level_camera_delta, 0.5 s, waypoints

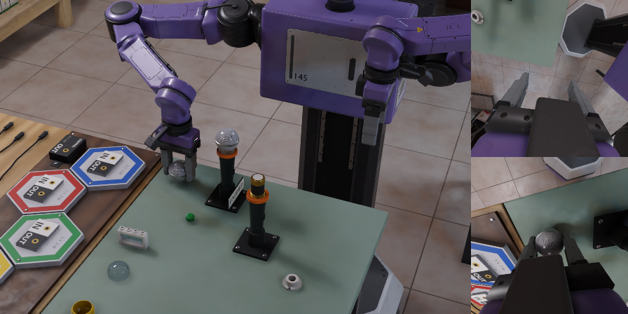R -131 1088 1443, 0 100 0, 90 0 -44, 52. L 296 886 1330, 0 100 0, 35 0 94, 80. Camera 1118, 0 59 81, 100 0 0

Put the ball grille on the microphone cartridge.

R507413474500472500496 L500500500500499499500
